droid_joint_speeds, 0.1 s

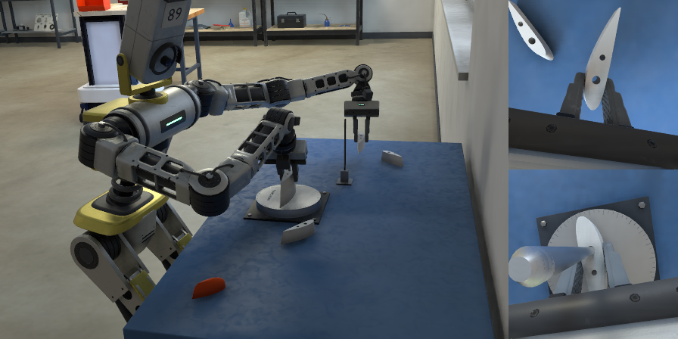R joints 73 4 -70 93 -98 83 -19, 371 141 81, -9 45 -89, 97 22 1, 26. L joints 69 63 -43 40 -94 104 -99, 453 559 64, 11 -38 -92, -96 -27 0, 23. Torso joints 303. Base. Camera 958 -1252 681, -42 84 -36, 90 43 -5

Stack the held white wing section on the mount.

[0.00, 0.00, 0.00, -0.01, 0.01, 0.00, -0.05, 0.55, 0.00, 0.00, 0.00, 0.00, 0.00, 0.00, 0.00, 1.00, 0.000, 0.000, 0.000, 0.00]
